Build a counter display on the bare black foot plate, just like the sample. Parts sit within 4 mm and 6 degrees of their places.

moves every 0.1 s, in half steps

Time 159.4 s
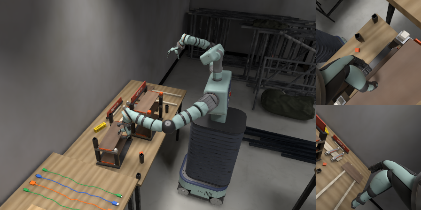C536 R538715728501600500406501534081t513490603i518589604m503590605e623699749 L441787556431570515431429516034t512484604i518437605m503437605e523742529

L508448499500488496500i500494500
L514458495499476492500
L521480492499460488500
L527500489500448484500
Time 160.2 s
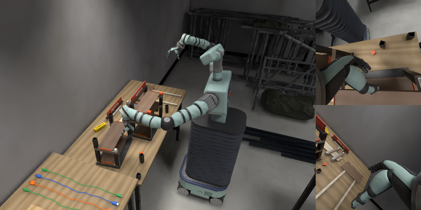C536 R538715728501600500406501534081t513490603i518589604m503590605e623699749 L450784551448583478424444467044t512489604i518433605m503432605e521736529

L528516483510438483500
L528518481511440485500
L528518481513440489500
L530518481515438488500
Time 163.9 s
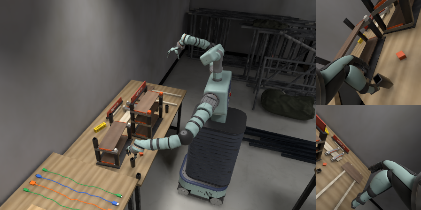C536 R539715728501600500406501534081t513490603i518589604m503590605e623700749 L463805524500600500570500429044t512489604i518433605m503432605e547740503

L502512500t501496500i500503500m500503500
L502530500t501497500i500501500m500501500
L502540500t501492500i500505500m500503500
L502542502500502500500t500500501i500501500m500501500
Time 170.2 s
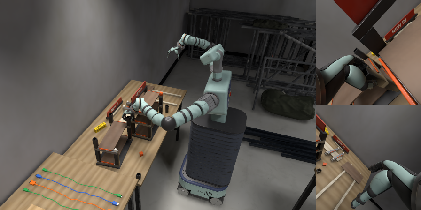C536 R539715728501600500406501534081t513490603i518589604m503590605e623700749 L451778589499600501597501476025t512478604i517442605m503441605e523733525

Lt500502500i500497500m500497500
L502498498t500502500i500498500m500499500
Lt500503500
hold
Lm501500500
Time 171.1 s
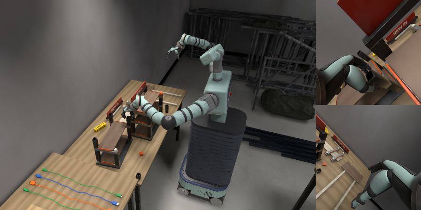C536 R538715728501600500406501534081t513490603i518589604m503590605e623699749 L451770589499600501597501476041t512487604i518434605m503434605e523730525

L517378508500504500500i500499500
L523372514498506500500
L528380515496506500500
L528396515496506500500
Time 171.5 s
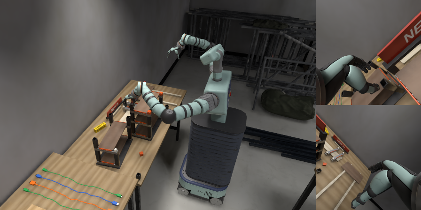C536 R539715728500600500406501534081t513490603i518589604m503590605e623699749 L455747591499600500596501473043t512488604i518433605m503433605e522718526

L526422516498506500500
L526450516498506500500
L528472515496506500500
L532488517496508500500
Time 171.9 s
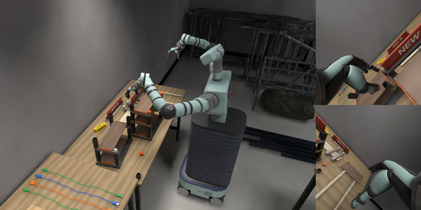C536 R539715728501600500406501534081t513490603i518589604m503590605e623700749 L461732595498600498595501469044t512489604i518433605m503433605e521712528

L534494519498508502500
L534496521496508502500
L534496521496508500500
L534498521496508500500
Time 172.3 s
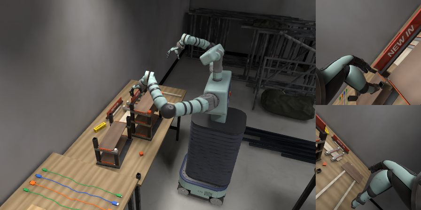C536 R539715728501600500406501534081t513490603i518589604m503590605e623699749 L468732600497600495593501462044t512489604i518433605m503433605e521711528

L534498519496508500500
L534500519496508500500
L545506526496512502500
L562512538494516503500
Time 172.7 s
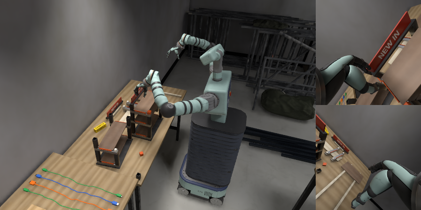C536 R539715728501600500406501534081t513490603i518589604m503590605e623699749 L476733605495600492590501456044t512489604i518433605m503433605e521710529

L581520550492520503500
L596526561490524505500
L600530572489526507500
L595532583489528507500
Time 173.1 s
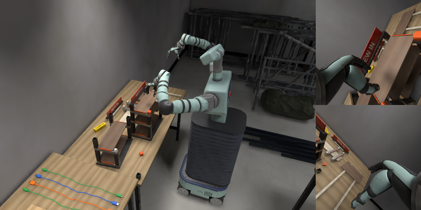C536 R539715728501600500406501534081t513490603i518589604m503590605e623699749 L495739618488598486581501441044t512489604i518433605m503433605e517709536

L586532592491528507500
L574532599491528507500
L563532606491528509500
L555532611493528509500e486528624
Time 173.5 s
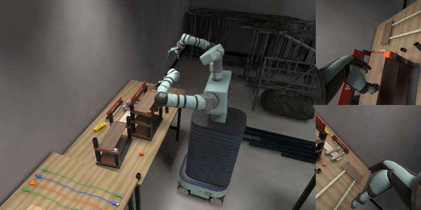C536 R539715728501600500406501534081t513490603i518589604m503590605e623700749 L511746639478596481566500425044t512489604i518433605m503433605e511710560

L549538610493526509500
L545552604495524509500
L537572591497522508500
L529594571499518506500
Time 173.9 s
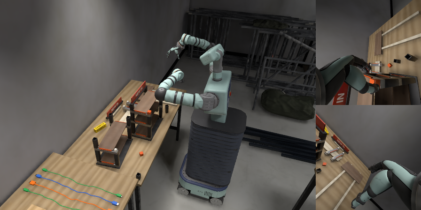C536 R539715728501600500406501534081t513490603i518589604m503590605e623700749 L520756660470593480553499415044t512489604i518433605m503433605e512719584

L524608556499516506500
L521614548499514506500
L518618544500512504500
L516618543500510504500
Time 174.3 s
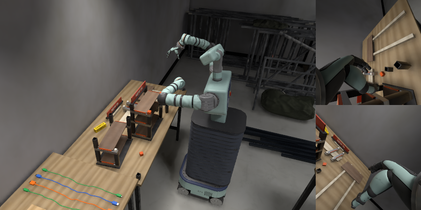C536 R539715728501600500406501534081t513490603i518589604m503590605e623700749 L525783675463591482543499410044t512489604i518433605m503433605e517736595

L516610539498510504500
L513594531500508504500
L508566519500506502500
L503532506
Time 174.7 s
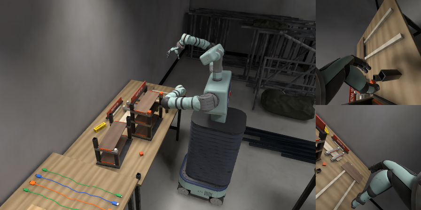C536 R539715728500600500406501534081t513490603i518589604m503590605e623700749 L528802682460590483538499407044t512489604i518433605m503433605e524748601

L500510498
L498504496
hold
hold
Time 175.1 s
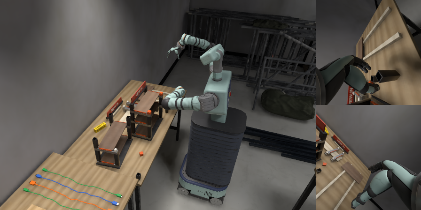C536 R539715728500600500406501534081t513490603i518589604m503590605e623700749 L528805682459590483537499407044t512489604i518433605m503433605e524749601

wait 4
L502498496
hold
L500496496
hold
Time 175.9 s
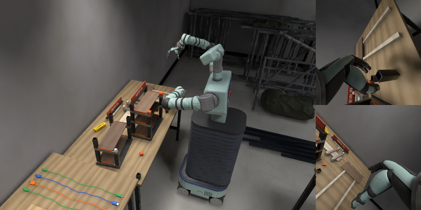C536 R539715728500600500406501534081t513490603i518589604m503590605e623700749 L528805682460590483537499407044t512489604i518433605m503433605e524750601

hold
L502514498t500497500i500503500m500503500
L502530498500502500500t501497500i500502500m500501500
L502538498502504500500t501492499i500505499m500502499
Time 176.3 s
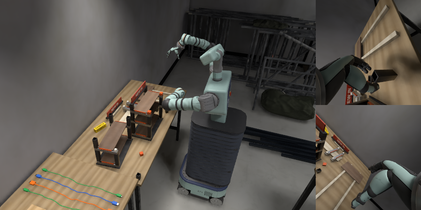C536 R539715728500600500406501534081t513490603i518589604m503590605e623700749 L528810682460590484536499407039t513486604i518435605m503434605e525751601

L502542498502506500500t501500500i500501500m500501500e508514501
L500538498t500495500i500504500m500503500
L502530498500504500500t500500501i500501501m500501501
L502518498t500494500i500507500m500506500
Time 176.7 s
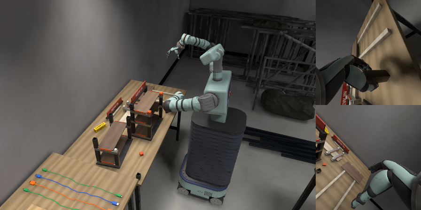C536 R539715728500600500406501534081t513490603i518589604m503590605e623699749 L528818682459590485533500406033t513483605i518438606m503436605e526755601

Lt500489500i500511500m500511500
Li500511500m500512500
Lt500499500i500501500m500505500
Lt500496498i500504498m500500499
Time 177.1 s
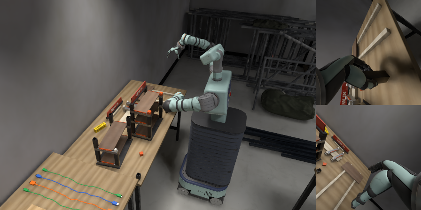C536 R539715728500600500406501534081t513490603i518589604m503590605e623699749 L528819682459590485533500406023t513479605i518444606m503445606e527755601

Lt501489496i499507497m500501498
Lt501483495i499511497m500504498
Lt501483495
hold
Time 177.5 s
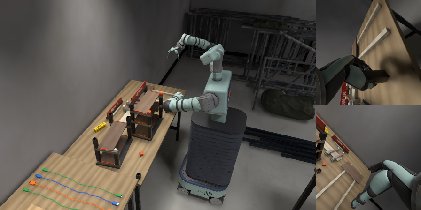C536 R539715728500600500406501534081t513490603i518589604m503590605e623699749 L528819682459590485533500406021t513477604i517445606m503444605e527755600

Li500512496
hold
hold
L502470498
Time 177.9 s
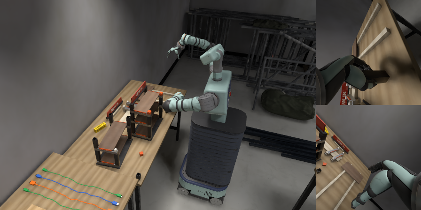C536 R539715728500600500406501534081t513490603i518589604m503590605e623699749 L528818682459590485533500406020t513477604i518445605m503444605e527755600

L502438498
L502406496e478454498
L499382494500498502500e474438499
L495370488e473432495
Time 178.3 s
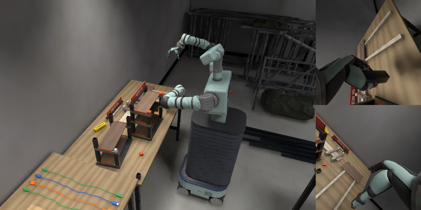C536 R539715728500600500406501534081t513490603i518589604m503590605e623699749 L527797682459590485533500406020t512477604i518445605m503444605e522746599

L490368481500496500500e473428489
L489368475e475424486
L487368473500494500500
L485368473
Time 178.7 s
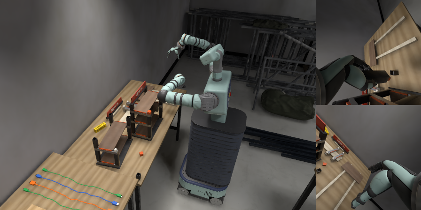C536 R539715728501600500406501534081t513490603i518589604m503590605e623700749 L525769677459590485536500407020t512477604i518445605m503444605e516730596

L487368473498494500500
L489368473498494500500
L485370469500494500500
L473388450500492500500
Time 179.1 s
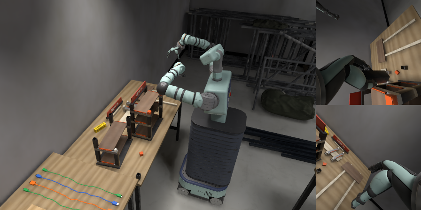C536 R539715728500600500406501534081t513490603i518589604m503590605e623700749 L521742670460590483540500408020t512477604i518445605m503444605e515711591

L463410429500488500500t503484496i499511497m500505498
L449438409500482500500
L439464394500480500500
L434482386498478500500e491500394
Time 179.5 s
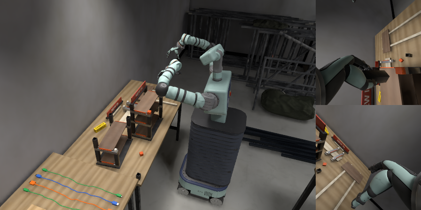C536 R539715728500600500406501534081t513490603i518589604m503590605e623700749 L511732653462590479549501413020t514477604i518445606m503444605e513702573

L434490384498478500500e498512398
L436492384498478500500
L436492384498478500500
L434494386500478500500
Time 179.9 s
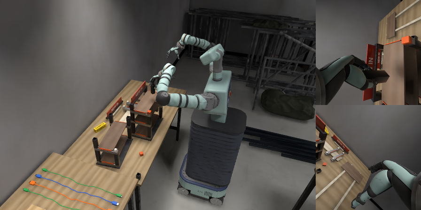C536 R539715728500600500406501534081t513490603i518589604m503590605e623699749 L495730625466590472564500423020t514477605i518445606m503444605e514703550

L434494386500478500500
L434494384498478500500
L436492386498478500500
L437494390500480500500
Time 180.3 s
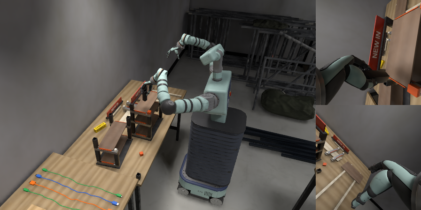C536 R539715728500600500406501534081t513490603i518589604m503590605e623699749 L481729601472590467575500434020t514477605i518445606m503444605e522705530

L442494397500482502500
L456494418498484502500t500484495
L468496439498488500500
L471504449500490500500
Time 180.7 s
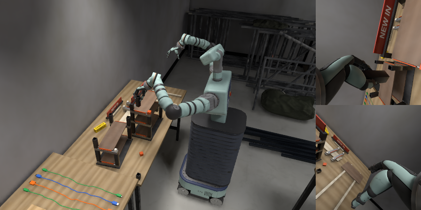C536 R539715728500600500406501534081t513490603i518589604m503590605e623699749 L472729585475590465581500442020t513477604i518445606m503444605e528706520

L468516445500490500500
L458530424500486500500
L448540405500482502500
L444544397498482502500
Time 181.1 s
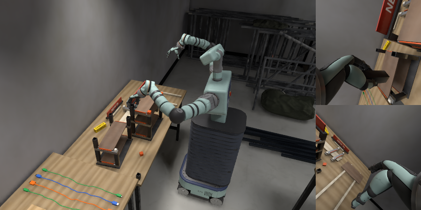C536 R539715728500600500406501534081t513490603i518589604m503590605e623699749 L461737566479590462588500452020t513477604i518445606m503444605e534708513

L442546397498482500500
L442546397500480500500
L442548397500480502500
L442548397500482502500
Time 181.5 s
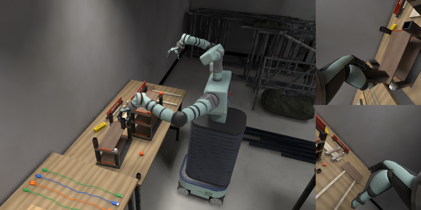C536 R538715728500600500406501534081t513490603i518589604m503590605e623699749 L447748543485590459594500465020t513477604i518445606m503444605e536712510

L444548399500482502500
L449552411498484502500
L459560428498486500500
L476570456500490500500
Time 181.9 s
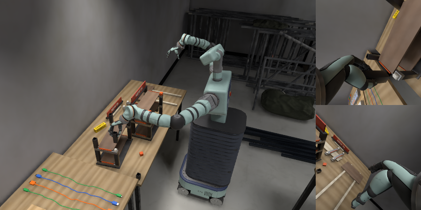C536 R538715727500600500406501534081t513490603i518589604m503590605e623699749 L438759526490590458597499475020t513477604i518445606m503444605e534718511

L490572481
L497548494
L502520500
hold
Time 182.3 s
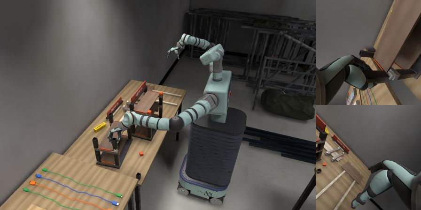C536 R538715727501600500406501534081t513490603i518589604m503590605e623699749 L436771523490590458597500477020t513477604i518445606m503444605e533723512

L502498504
hold
hold
hold
L504496500
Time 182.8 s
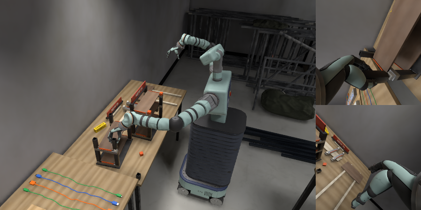C536 R538715728501600500406501534081t513490603i518589604m503590605e623699749 L436771523490590458597500477020t513477604i518445606m503444605e532723512

hold
hold
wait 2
L504496504
L504494504
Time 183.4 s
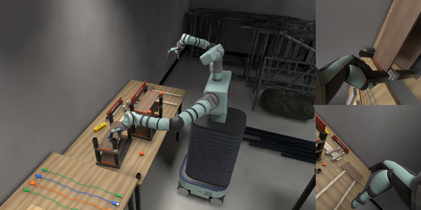C536 R538715728501600500406501534081t513490603i518589604m503590605e623699749 L436771523490590458597500477020t513477604i518445606m503444605e533723512

hold
hold
hold
L502498500500498502500
L502504500502498502500
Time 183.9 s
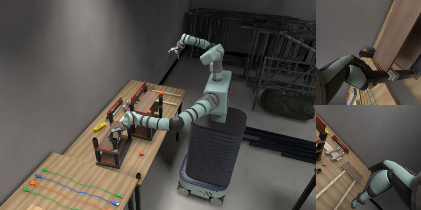C536 R538715728501600500406501534081t513490603i518589604m503590605e623699749 L436771524490590458597500477020t513477604i518445606m503444605e533723512

L502506500504498502500
L502506500
L504506502
L504506502
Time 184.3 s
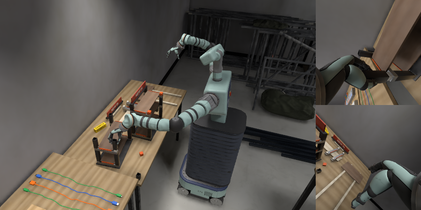C536 R538715728501600500406501534081t513490603i518589604m503590605e623699749 L436774524490591460598501478020t513477604i518445606m503444605e533724512

L502506500
L502506500
L502506502
L502508502
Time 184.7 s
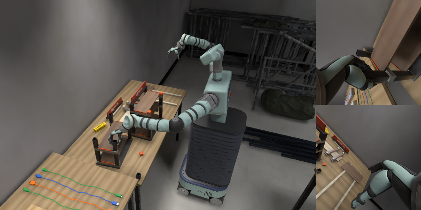C536 R538715728501600500406501534081t513490603i518589604m503590605e623699749 L436776524490591459598501478020t513477604i518445606m503444605e533725512

L504508502
L504506500
L502502500
hold
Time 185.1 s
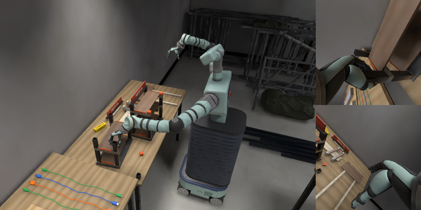C536 R538715728501600500406501534081t513490603i518589604m503590605e623699749 L436778523490591459598501478020t513477604i518445606m503444605e532726512

hold
Lt502488497i499509497m501503499
Lt500496499i500503499m500501500
Lt500501500i500499500m500499500
Lt500501500i500499500
Lt500502500i500498500m500498500
Lt500502500i500498500m500497500
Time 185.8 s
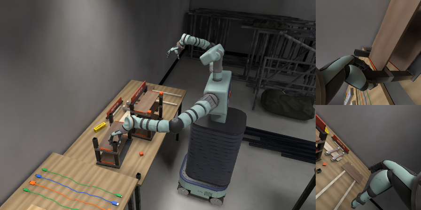C536 R538715728501600500406501534081t513490603i518589604m503590605e623699749 L436778524490591459598501478025t512480605i518442606m503442605e532726512

Lt500504500i500496500m500496500
Lt500503500i500496500m500498500
hold
Li500499500
L502494500t500502500i500499500m500498500
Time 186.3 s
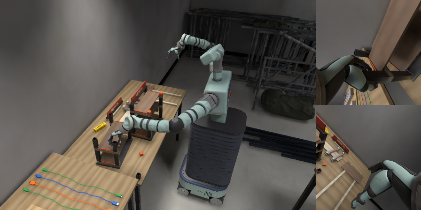C536 R538715728501600500406501534081t513490603i518589604m503590605e623699749 L436778524490591459598501478031t512482605i518438606m503439605e532726512

L504478500t500507500i500494500m500493500
L504456500
L502428502
L502410502
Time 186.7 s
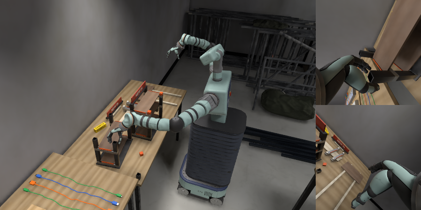C536 R538715728501600500406501534081t513490603i518589604m503590605e623699749 L436772524490591459598501478043t512488605i518433606m503433605e533723512

L504402500
L504404500
L504424500
L502448502
